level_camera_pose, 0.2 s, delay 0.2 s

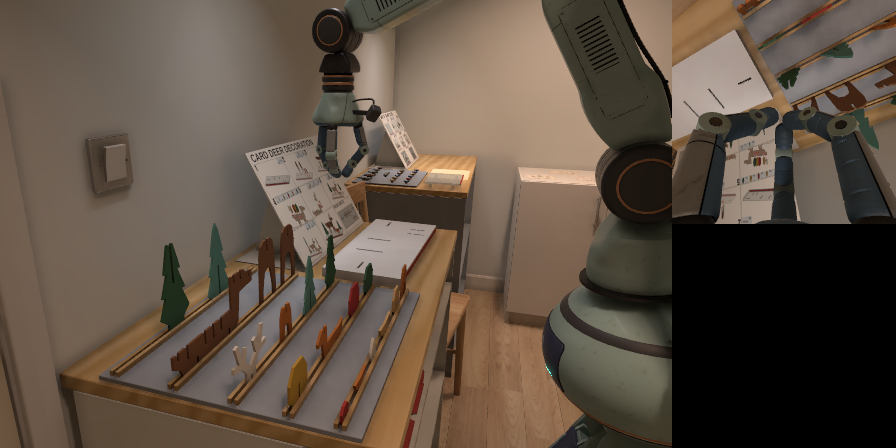R 5 168 913, 1 100 0, -97 1 -24, 4, tips 0 -15 143, 7 4 142, -7 4 141. Base. Camera 422, 0 29 96, 100 0 0
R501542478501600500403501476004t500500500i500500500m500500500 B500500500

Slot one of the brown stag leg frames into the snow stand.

R487547473500600500400500498024t500495503i511507505m489506505
